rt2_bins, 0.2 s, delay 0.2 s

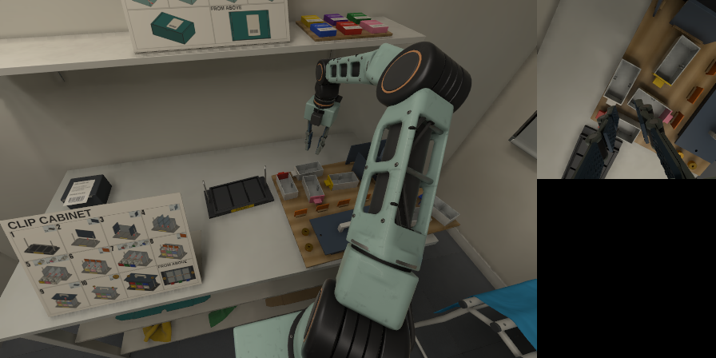R 622 -188 190, 5 1 -100, -68 -73 -4, 30. Base. Head -12 47. Camera -3 119 740, 66 -14 -73, -21 -98 0

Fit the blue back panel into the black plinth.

0 129 95 130 131 125 80 201 128 128 128 128 128
